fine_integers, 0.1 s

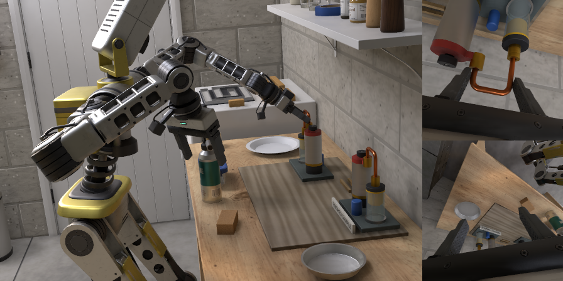R 338 -355 345, 17 28 -94, -86 50 0, 88. L 562 445 209, 75 18 -64, -23 97 0, 73. Base. Camera 559 -1604 772, -15 94 -29, 99 14 -8
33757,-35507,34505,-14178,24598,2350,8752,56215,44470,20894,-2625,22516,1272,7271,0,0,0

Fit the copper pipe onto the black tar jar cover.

33773,-35500,34515,-14179,24599,2351,8752,56215,44468,20802,-2622,22518,1274,8671,1,3,2
